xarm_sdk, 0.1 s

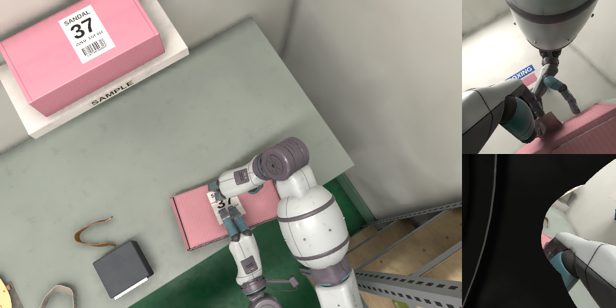R 533 -479 111, 0 -4 -100, 32 95 -4, 64, tips 21 16 154, 30 100 155, 5 100 155. L 477 -426 135, 85 -6 -52, -52 4 -85, 13, tips 21 -42 153, 30 -74 154, 6 -75 154. Base. Camera 392 -375 1245, 21 -12 -97, -49 -87 0
right.set_servo_cartesian([533.3, -478.7, 110.8, -177.9, 0.9, 161.5])
right.set_gripper_position(455)
right.move_thumb(21.1, 15.8, 153.6)
right.move_index(29.7, 99.7, 154.5)
right.move_middle(5.4, 100.1, 154.9)
left.set_servo_cartesian([477.2, -426.0, 134.8, -121.4, 0.2, -94.3])
left.set_gripper_position(90)
left.move_thumb(20.8, -41.5, 152.8)
left.move_index(29.9, -74.1, 154.3)
left.move_middle(5.9, -74.9, 154.5)
base.move(0.0, 0.0, 0.0)

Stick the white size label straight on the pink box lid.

right.set_servo_cartesian([533.6, -479.2, 101.1, -176.3, 1.1, 161.4])
right.set_gripper_position(474)
right.move_thumb(21.3, 15.9, 153.6)
right.move_index(29.8, 105.5, 155.3)
right.move_middle(5.4, 99.9, 154.9)
left.set_servo_cartesian([479.6, -429.0, 129.9, -124.8, 0.1, -95.3])
left.move_thumb(21.0, -41.6, 152.8)
left.move_index(29.9, -74.2, 154.3)
left.move_middle(5.7, -75.3, 155.0)
